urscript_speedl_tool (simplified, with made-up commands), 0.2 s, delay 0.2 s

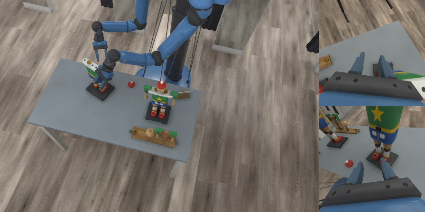R -318 1454 1078, 16 56 -82, -98 0 -19, 50. L -297 1345 806, -45 80 -40, -67 0 74, 42. Base. Camera 1637, 5 89 45, 100 -5 0

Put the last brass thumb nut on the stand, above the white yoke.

right: speedl(in_tool([0.000, 0.000, 0.000, 0.00, 0.00, 0.00]), a=5)
right: rq_move(119)
left: speedl(in_tool([-0.106, -0.083, 0.039, 0.10, 0.57, -0.07]), a=5)
left: rq_move(141)
set_base([0.000, 0.000, 0.00])
